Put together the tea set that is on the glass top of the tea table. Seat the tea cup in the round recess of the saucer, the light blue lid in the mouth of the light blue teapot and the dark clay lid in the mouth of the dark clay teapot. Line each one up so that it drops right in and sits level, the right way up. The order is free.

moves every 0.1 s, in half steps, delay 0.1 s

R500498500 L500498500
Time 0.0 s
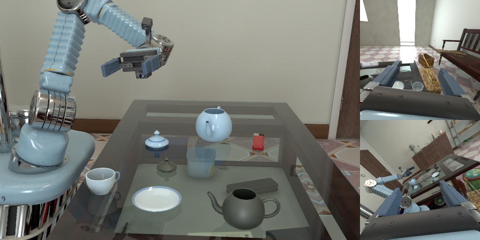C518 R328527439600507504501542409094e276501513 L467541472469507405406512532094e421508564

L497508491509498497500
L493526479521498496500
L486546463533496496500
L482562448535496496500
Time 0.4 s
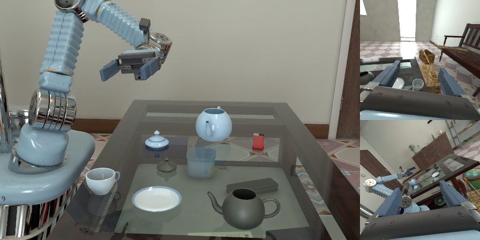C518 R328527439600507504501542409094e276501513 L466545469470517406406511532094e420507562

L478572438534496495500
L478582432535496493500
L476586433537494495500
L478590435537494495500
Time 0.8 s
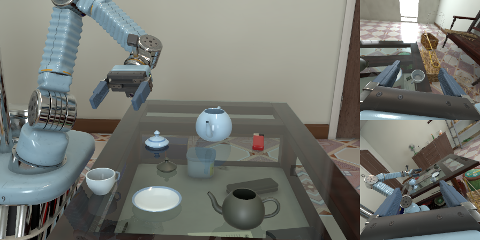C518 R328528439600507504501542409094e276501513 L462561456473540412405506532094e421502553

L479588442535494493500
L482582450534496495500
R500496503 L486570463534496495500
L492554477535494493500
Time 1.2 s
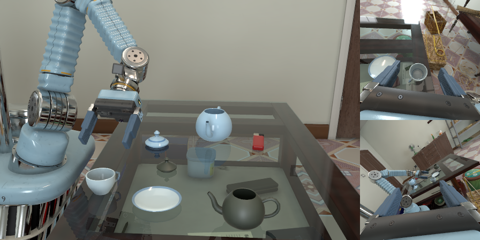C518 R328528439600507504501542409094e276501513 L458577445477559423405502530094e426499540

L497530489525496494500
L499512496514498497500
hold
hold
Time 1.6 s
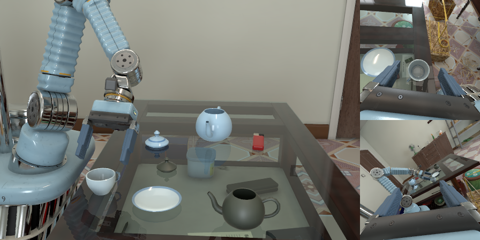C518 R328527439600507504501542409094e276501514 L457585442481573435404500528094e428497533

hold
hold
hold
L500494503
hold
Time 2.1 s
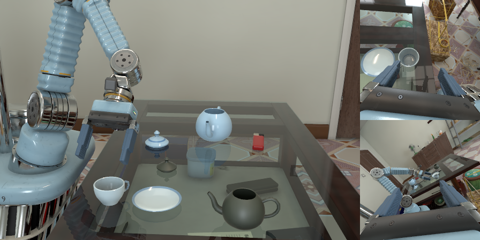C518 R328527439600507504501542409094e276501514 L457585442481573435404500528094e428497533

hold
hold
L507498487
L514498472
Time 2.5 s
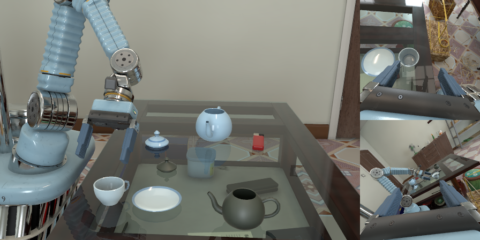C518 R328527439600507504501542409094e276501513 L457585442481573435404500528094e427497533

L521498459
L524498456
L521498462497498500500
L517498472
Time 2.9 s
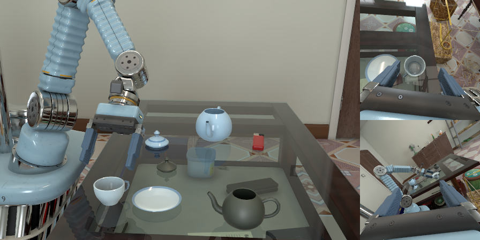C518 R328527439600507504501542409094e276501514 L462585434481573435404500528094e432498527

L510498485
L503498494500500500500
hold
R499498501
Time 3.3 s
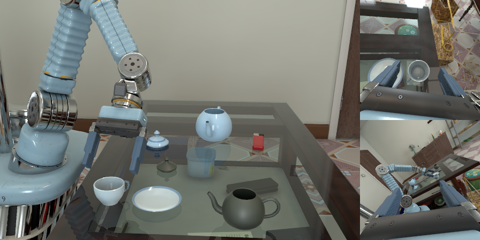C518 R328527439600507504501542409094e276501514 L464585431482573434404500527094e435498523

hold
L499504499
L496516493
L494530489501502499500
L496538487
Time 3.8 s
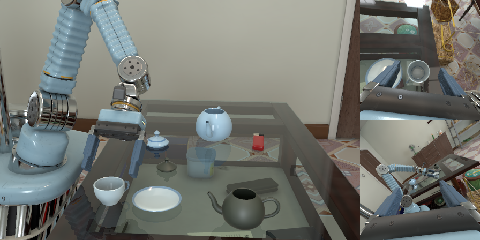C518 R328527439600507504501542409094e276501514 L463588429481573434404500527094e436498522

L497538489500500500500
L499530493
L499518499500500500460
L499506501500500500460
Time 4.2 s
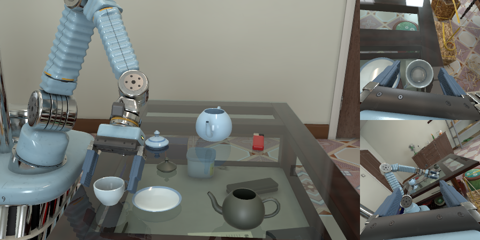C518 R328527439600507504501542409094e276501514 L463595427481573435404500527094e440500517

L500500500499500499460
L500498500499500499460
L499498501500500500460
L499496501500500500490
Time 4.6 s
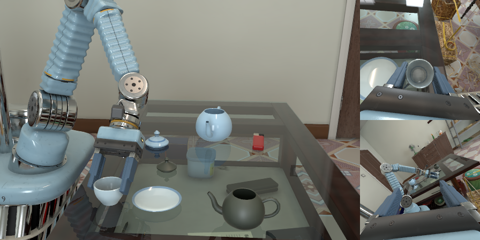C518 R328527439600507504501542409094e276501514 L462596427481573434404500528060e440500516

L499496501500500500490
L500496500500500500490
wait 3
L500494503
L501488501500498500500
L503482500500484500500
